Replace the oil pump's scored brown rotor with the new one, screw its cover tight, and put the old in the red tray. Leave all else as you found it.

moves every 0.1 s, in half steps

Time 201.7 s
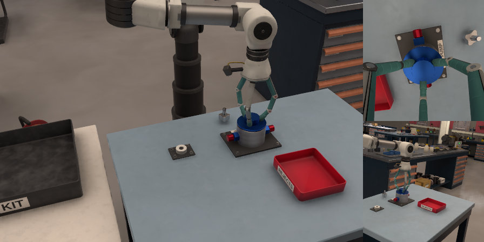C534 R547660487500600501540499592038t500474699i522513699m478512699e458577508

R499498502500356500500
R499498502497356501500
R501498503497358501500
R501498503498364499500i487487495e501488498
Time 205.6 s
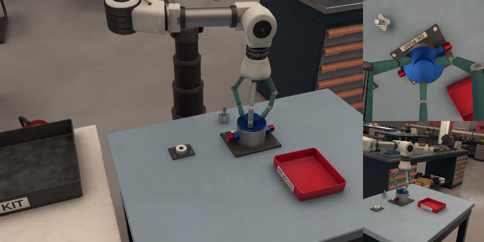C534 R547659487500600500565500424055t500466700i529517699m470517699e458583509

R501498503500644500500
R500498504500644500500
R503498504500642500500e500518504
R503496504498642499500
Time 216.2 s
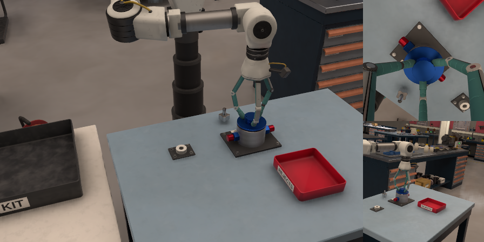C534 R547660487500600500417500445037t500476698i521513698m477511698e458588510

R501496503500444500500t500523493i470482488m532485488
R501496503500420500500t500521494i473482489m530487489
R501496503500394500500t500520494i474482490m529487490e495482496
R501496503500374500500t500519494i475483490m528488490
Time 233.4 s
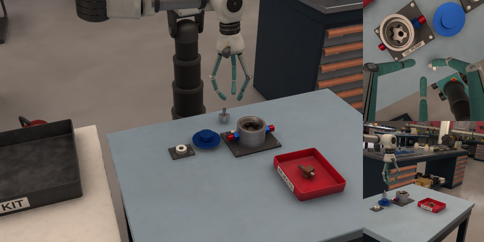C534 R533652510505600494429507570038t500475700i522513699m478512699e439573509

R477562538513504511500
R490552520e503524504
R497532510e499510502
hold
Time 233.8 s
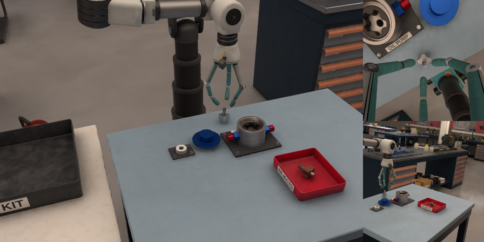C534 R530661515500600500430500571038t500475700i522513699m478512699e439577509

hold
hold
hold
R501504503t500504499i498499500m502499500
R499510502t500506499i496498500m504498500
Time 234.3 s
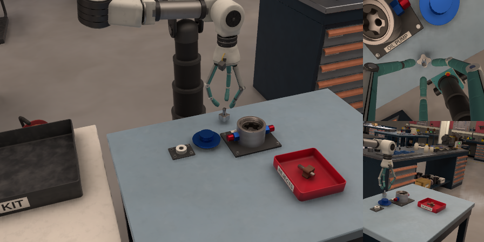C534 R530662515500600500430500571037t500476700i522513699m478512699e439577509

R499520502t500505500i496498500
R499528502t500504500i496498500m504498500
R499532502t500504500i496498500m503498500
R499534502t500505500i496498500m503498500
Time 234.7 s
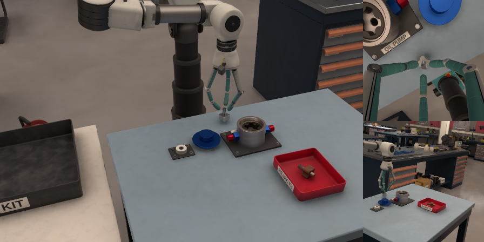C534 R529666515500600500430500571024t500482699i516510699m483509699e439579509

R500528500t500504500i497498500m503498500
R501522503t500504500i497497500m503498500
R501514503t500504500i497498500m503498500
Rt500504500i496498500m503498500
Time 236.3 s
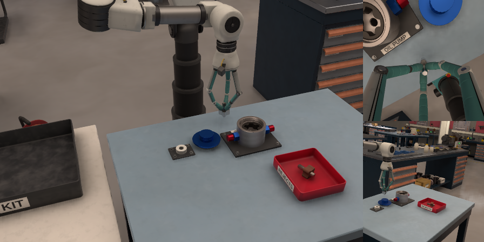C534 R529665515500600500430500571006t500493698i509505699m490506699e439579509

R518388476499510502500
R537406447499520502500
R556434420499530502500
R568464400498536504500e569476491
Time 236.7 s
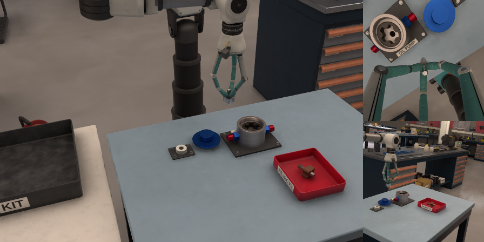C534 R534650508500600499436500577006t500493698i509505699m490505699e443571508

R572484392498538504500e579488493
R567500397496536503500e580496496
R558514410497534501500e572504499
R540524439497524501500e553512501
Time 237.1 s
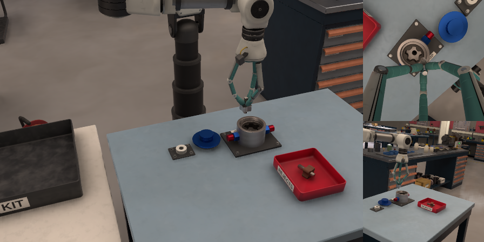C534 R544649491498600500453499588006t500493698i509505699m490505699e456570507

R524528465
R511520487t500511496i481490492
hold
hold
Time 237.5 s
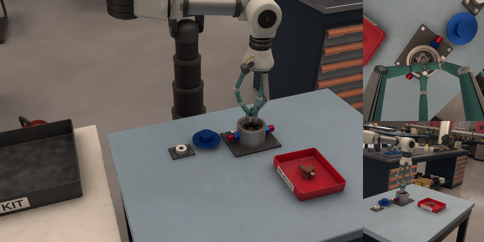C534 R547653487497600499458500591006t500493698i509506699m490505699e460572507

R501498503498500499500
R501498503
hold
R501498503
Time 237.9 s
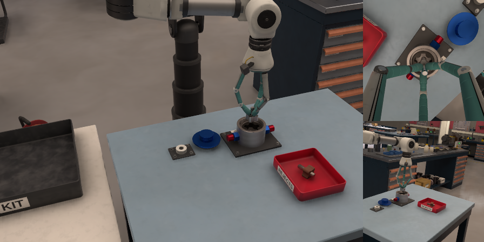C534 R547653486498600499458500591006t500493698i509506699m490505699e460572507

R501506503m519491492
R501516503500498500500
R501526503502496501500
R501532503
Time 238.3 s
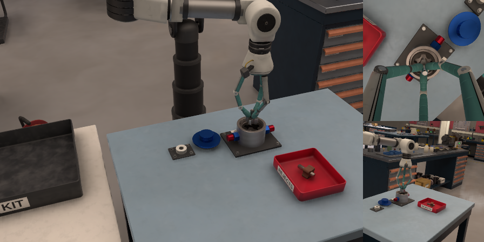C534 R547656486498600499457500590006t500493698i509506699m490506699e460573507

R501532503
R501530503499498502500
R501524503
R503520504
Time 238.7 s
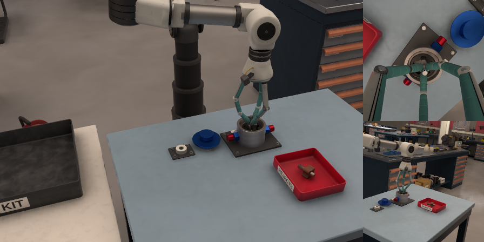C534 R547661486497600499456499590006t500493698i509506699m490506699e461576508

R503518504
R501516503
R501514503
R501512503
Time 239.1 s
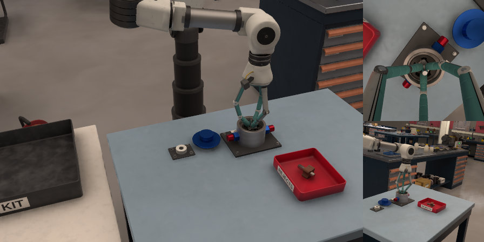C534 R547664486497600499456499590006t500493698i509506699m490506699e461577508

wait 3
Rt500508497i485493494m514493495
R501498503t500503499i495498498m505498498
Rt500499500i501500500m499500500
R501496503t500499500i501501500m499501500
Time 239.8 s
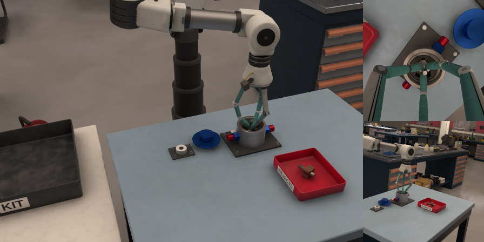C534 R547665486497600499456499590009t500492699i510506699m489506699e461578508

Rt500498500i501501500m499501500
R501494503t500498500i502501500m498501500
R501488503t500493500i505503500m495503500
R501478503t500491500i506503500m494504500
R500464504501500498500t500492500m496502500
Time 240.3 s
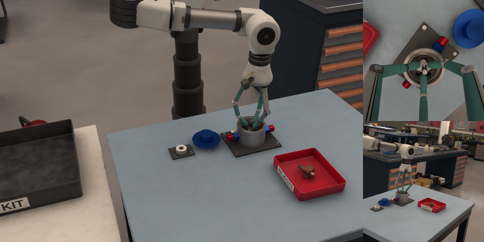C534 R547664487497600499456499590019t500486699i514509699m485509699e461577508

R500452504502500496500t500496501m498501501
R498452504501500494500t500498501i501501500
R498460504
R498474504i501500500
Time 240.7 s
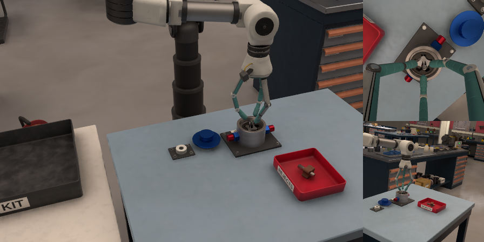C534 R547657487499600499456500590028t500479700i517510699m482511700e459575507

R502486505501500498500
hold
R501496503
hold
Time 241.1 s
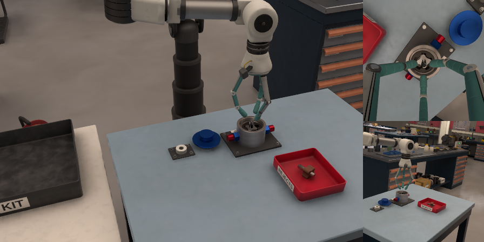C534 R547656487500600500456500590029t500479700i518510699m482510700e458574507

hold
hold
R492498503500496500500t500497500i502502500m498501500
R479496503500490500500t500492500i507504500m493504500e479492499
R453496502500480500500t500487500i512507500m488507500
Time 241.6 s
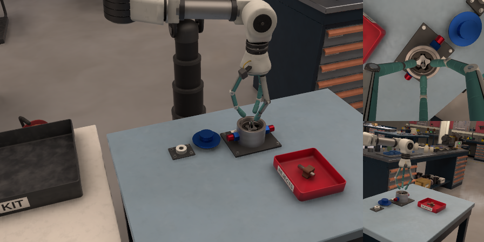C534 R546656487500600500454500589035t500475700i521512699m479512700e457574507

R427492500500472500500t500484500i514508500m486508500
R404492501500462500500t500487500i512507500m488507500
R391492501500456500500
R384494502500452500500
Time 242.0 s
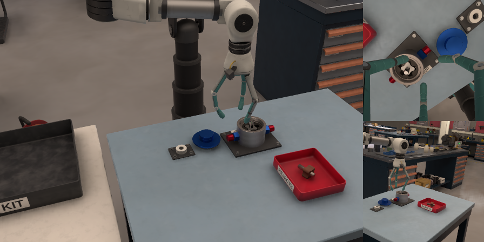C534 R533655486500600500439500579070t500458700i536521699m464521700e444572508

R384502502500452500500
R400528501499460502500e410502521
R421552502501468503500
R453560502501480503500
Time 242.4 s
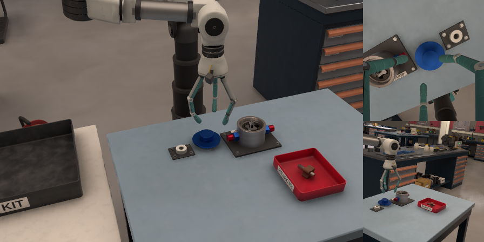C534 R518657486501600500424501564072t500458700i537521699m463521700e429573511

R477552502
R492532503
hold
R501504503
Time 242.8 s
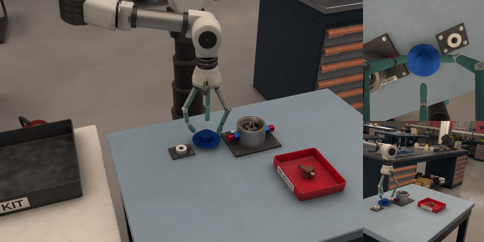C534 R513665486500600500419500559072t500458700i537521699m463521700e427575512

R501500503
hold
hold
R501504503t500503500i498499500m503498500
R501512503t500505500i496498500m505497500
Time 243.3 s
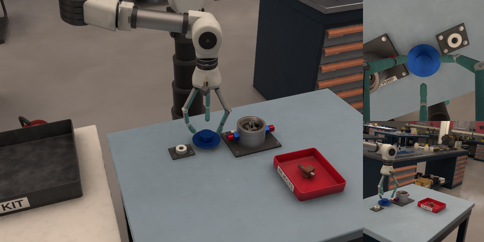C534 R513665486500600500419500559071t500458700i536521699m464521700e427576512

R501524503t500505500
R501530503t500505500i496497500m505497500
R501534503t500505500i496497500m505497500
R501532503t500505500i496498500m505497500
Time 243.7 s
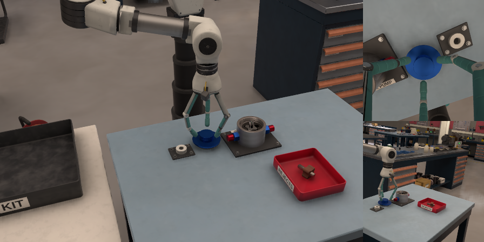C534 R513670486500600500419500559057t500466700i531518699m470517700e427578512

R501528503t500505500i496498500m505497500
R501520503t500506500i496498500m505497500
R501512503t500506500i496498500m505497500
Rt500505500i496498500m505497500
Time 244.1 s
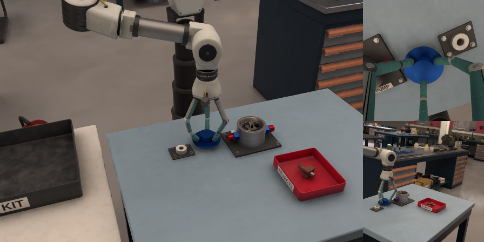C534 R513674486500600500420500559044t500472700i526515699m476514700e428580512

Rt500501500i496498500m505497500
Ri496497500m501499499
Rt500502499i499499500m502498499
Rt500512497i488493497m513492496
Rt500522494i477487492m525486491
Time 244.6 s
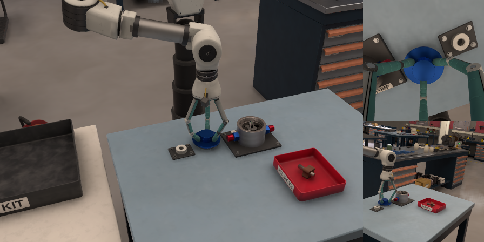C534 R513674486500600500419500559041t500473700i524514700m477513700e428580512

Rt500527491i469482488m533481487
Ri470482487
R501488503i470481487
R501474503t500524492m531482487
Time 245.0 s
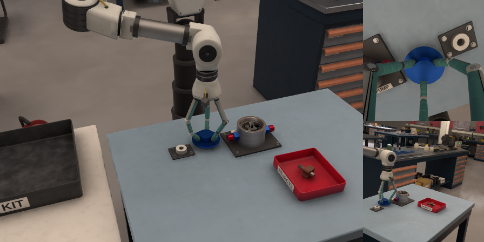C534 R513674486499600500420499559037t500476699i522514699m479512699e428580512

R501444503
R502412501
R503382504e486448498
R510372503e494440495
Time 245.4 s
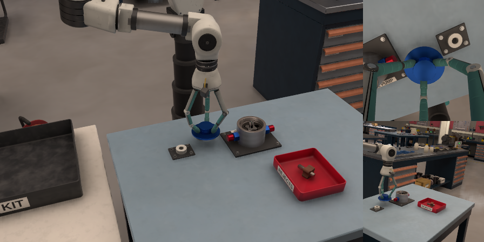C534 R513664486500600500420500559036t500476699i522514699m479512699e426576512

R540382504e521446488
R573408504e561460480
R607442507e594480476
R626468505e611490478
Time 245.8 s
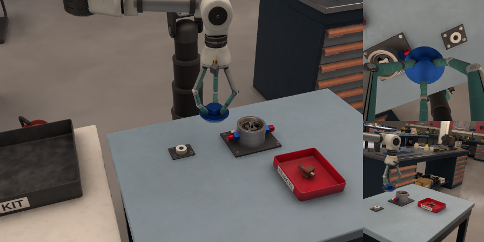C534 R521649486500600500420500559036t500476699i522514699m479513699e433568509

R634486507e620498482
R632496506498500499500e619504488
R609516508e600514495
R579534507e573524500
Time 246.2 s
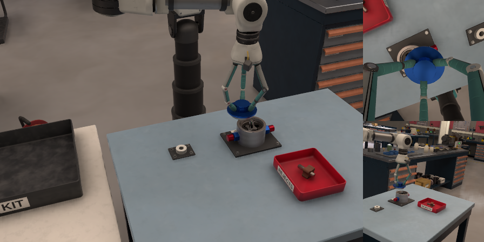C534 R542648487500600500419500559036t500476699i522514699m479512699e453569507

R544546506e541528502
R519546502e519526502
R505538503
R501528503
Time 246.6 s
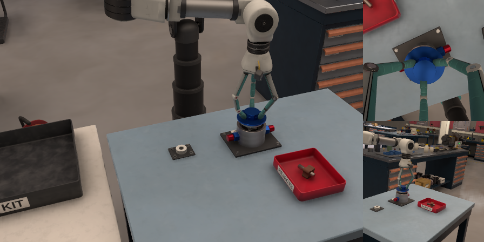C534 R547655487500600500419500559036t500476699i522514699m479512699e458573507

R501520503
R501514503
R501508503
hold
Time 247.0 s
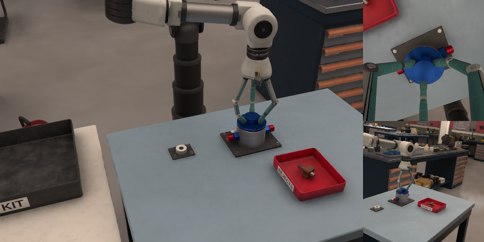C534 R548660487500600500419500559036t500476699i522514699m479512699e458574507

Ri471480487m532484487
hold
hold
R499498502500516500500
R499498502500534500500
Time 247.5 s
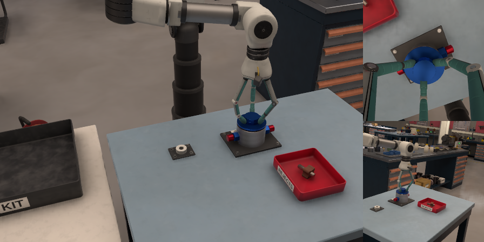C534 R548660487500600500422500562036t500476699i523513699m480513699e459575507

R499498502500560500500
R499498502500582500500
R499498502500608500500e497506501
R499498502500626500500
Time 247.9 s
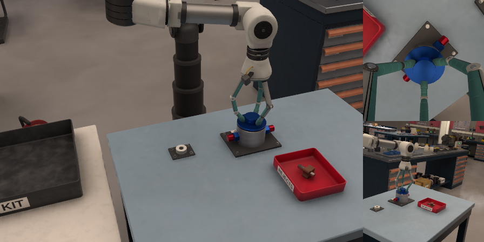C534 R548660487500600500456500590036t500476699i523513699m480513699e458576508

R499498502499636502500
R498498504499640502500
R498498504500642500500t500523493i469481487m530482488
R498498504500644500500e499514502
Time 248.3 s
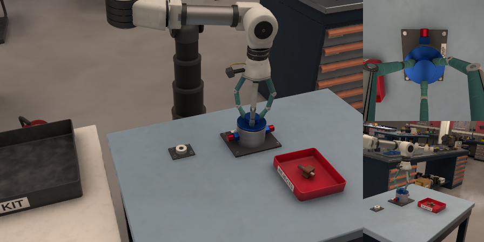C534 R548660487500600500521500598036t500476699i523513699m480513699e458578508

R498498504500644500500
R500498504500644500500
R499498506500644500500e499514502
R499498506500644500500i468482487m529482488
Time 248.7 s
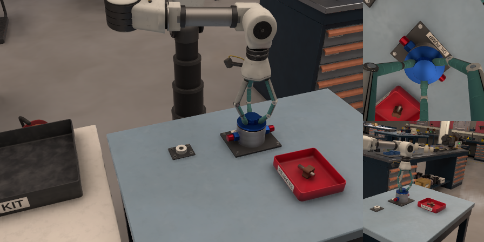C534 R547660486500600500588500547036t500476699i523513699m480513699e458580508

R500498504500644500500
R502498505500642500500
R502498505500642500500e503516504
R502498505500644500500
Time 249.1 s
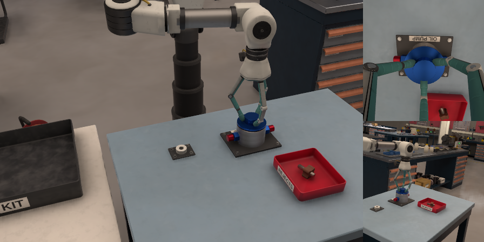C534 R547660487500600500596500472036t500476699i523513699m480513699e458583509

R502498505500644500500
R505498504500644500500e505520504
R505498504500644500500
R505498504500644500500
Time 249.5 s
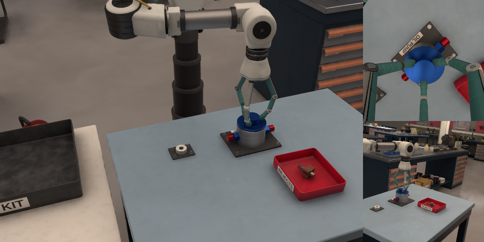C534 R547660487500600500548500412036t500476699i523513699m480512699e458585509

R503498504500644500500e500520504
R504498502500642500500
R504498502500642500500
R504498502498642499500e499522506
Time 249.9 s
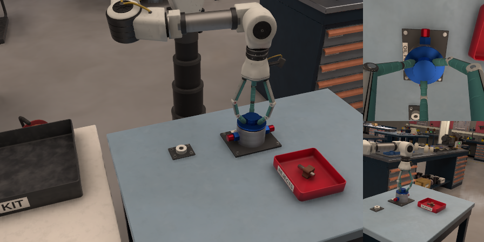C534 R547660487500600500473500404036t500476699i523513699m480513699e458589510

R504498502498634499500
R504498502498624499500i468483487m530481488
R503498499500602500500
R503498499500580500500
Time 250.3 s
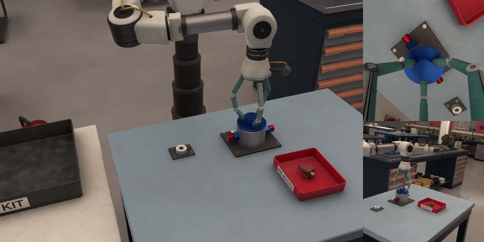C534 R547660487500600500421500439036t500476699i522513699m480512699e459592511

R503498499500552500500
hold
hold
hold
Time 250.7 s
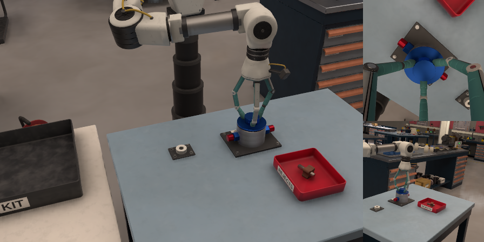C534 R547660487500600500412500453036t500476699i522514699m479512699e460594512

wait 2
R500498500498498499500t500512497i484490495m516491495
R500496500t500499500i500500501m500500501
R500494500498496499500i501500500m499500500
R500492500500494500500t500499500i501501500m499501500e495490497
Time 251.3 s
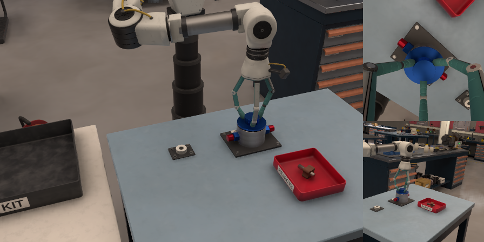C534 R547660487500600500412500453040t500474699i523514700m478513700e459594512

R500494500500480500500t500499500i502501500m499501500e495486496
R500494500500462500500t500498500i502501500m499501500
R501496503500436500500t500493500i506503500m494504500
R501496503500412500500t500492500i505502500m493505499
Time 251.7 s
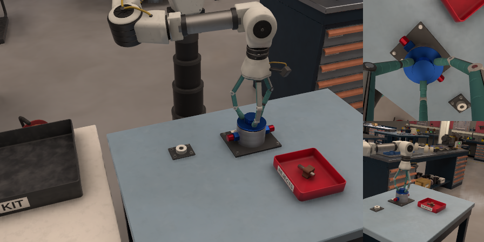C534 R547659487500600500421500439048t500470699i526516700m474515700e459592511

R501496503500388500500t500495500m495503499
R501496503500370500500t500499500m499501500e495476493
R500498504500360500500
R501498503500354500500
